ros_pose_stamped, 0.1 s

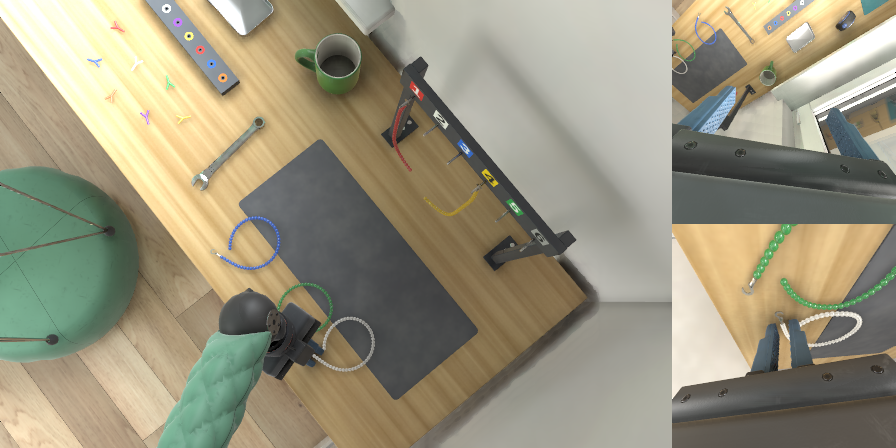R 808 -108 18, 44 -25 -86, 49 87 0, 14. L 663 441 590, 0 0 -100, 0 100 0, 110. Camera 836 -13 1200, -1 11 -99, 99 11 0
right_pose: {position: {x: 0.8081, y: -0.1080, z: 0.0181}, orientation: {x: 0.242, y: 0.935, z: -0.067, w: 0.251}}
right_gripper: {position: 0.0139}
left_pose: {position: {x: 0.6631, y: 0.4408, z: 0.5896}, orientation: {x: 0.000, y: -1.000, z: 0.001, w: 0.001}}
left_gripper: {position: 0.1100}

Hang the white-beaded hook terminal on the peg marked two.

right_pose: {position: {x: 0.8070, y: -0.1084, z: 0.0136}, orientation: {x: 0.242, y: 0.935, z: -0.066, w: 0.251}}
left_pose: {position: {x: 0.6625, y: 0.4408, z: 0.5899}, orientation: {x: 0.000, y: -1.000, z: 0.000, w: 0.000}}
